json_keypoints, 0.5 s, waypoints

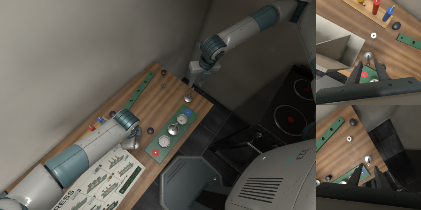R 485 -271 173, 0 0 -100, -58 -82 0, 44. L 498 151 124, 0 0 -100, 70 -71 0, 44. Base. Camera 333 211 876, 26 -33 -91, -70 -72 6
{"right": {"points": [485.4, -270.9, 293.3, 503.6, -244.3, 173.3, 466.6, -296.9, 173.3]}, "left": {"points": [498.4, 150.9, 244.1, 520.7, 127.8, 124.1, 475.3, 173.5, 124.2]}, "base": [0.0, 0.0, 0.000]}

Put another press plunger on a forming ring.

{"right": {"points": [485.6, -270.8, 293.3, 503.5, -244.2, 173.3, 466.6, -296.8, 173.3]}, "left": {"points": [498.0, 151.4, 223.3, 520.7, 128.1, 103.4, 475.3, 173.8, 103.2]}}
